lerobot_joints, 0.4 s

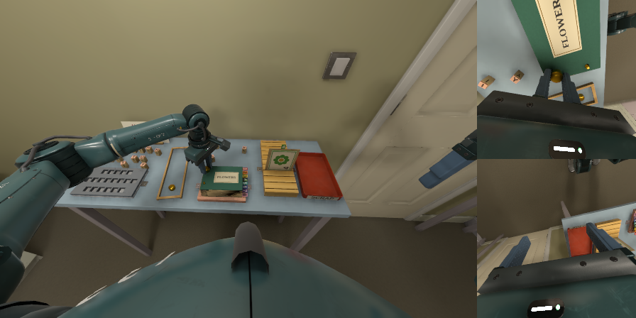R joints 58 89 -28 125 -72 115 -140, 292 -381 1147, 0 0 -100, 0 100 0, 110. L joints 70 33 -77 91 -106 92 117, 489 142 925, -1 0 -100, -88 48 1, 23. Torso joints 442. Base. Head 3 46. Camera 109 4 1371, 70 3 -72, 5 -100 0
{"right_j1.pos": 57.7, "right_j2.pos": 88.8, "right_j3.pos": -27.5, "right_j4.pos": 124.9, "right_j5.pos": -72.2, "right_j6.pos": 114.7, "right_j7.pos": -140.4, "right_grip.pos": 100, "left_j1.pos": 70.3, "left_j2.pos": 32.6, "left_j3.pos": -77.3, "left_j4.pos": 90.7, "left_j5.pos": -106.3, "left_j6.pos": 92.2, "left_j7.pos": 117.5, "left_grip.pos": 21, "t1.pos": 441.9, "forward.pos": 0.0, "left.pos": 0.0, "turn_left.pos": 0.0, "pan.pos": 2.9, "tilt.pos": 45.9}

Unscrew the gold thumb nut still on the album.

{"right_j1.pos": 57.7, "right_j2.pos": 88.8, "right_j3.pos": -27.5, "right_j4.pos": 124.8, "right_j5.pos": -72.2, "right_j6.pos": 114.8, "right_j7.pos": -140.3, "right_grip.pos": 100, "left_j1.pos": 67.4, "left_j2.pos": 31.7, "left_j3.pos": -73.4, "left_j4.pos": 90.4, "left_j5.pos": -109.0, "left_j6.pos": 95.0, "left_j7.pos": 162.9, "left_grip.pos": 18, "t1.pos": 441.8, "forward.pos": 0.0, "left.pos": 0.0, "turn_left.pos": 0.0, "pan.pos": 2.8, "tilt.pos": 45.9}
